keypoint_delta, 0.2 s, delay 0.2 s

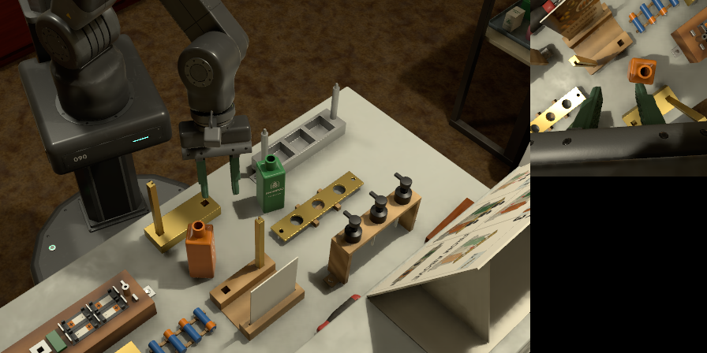R -73 926 752, 5 95 -31, -99 0 -15, 40. Camera 1128, 0 77 64, 100 0 0

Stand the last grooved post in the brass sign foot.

R520501484517501521527500487
